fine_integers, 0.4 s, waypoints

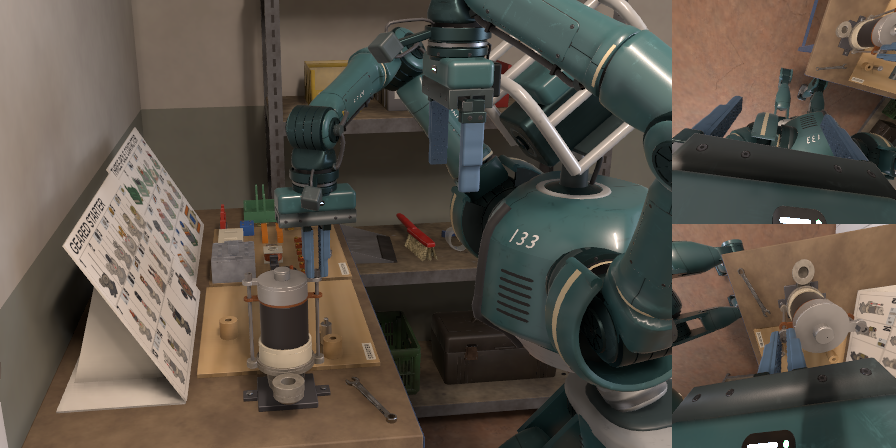R 390 -56 208, 0 0 -100, 100 7 0, 9. L 263 188 417, 0 0 -100, 0 -100 0, 110. Base. Camera 502 987 625, -13 -94 -32, -99 14 -1
39028,-5586,20840,-21419,-22974,51,919,26271,18758,41691,31371,8,16,11000,0,0,0

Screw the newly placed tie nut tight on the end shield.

38998,-5692,20743,-13465,-28313,84,2419,26290,18725,41710,31371,8,16,11000,-20,-7,0
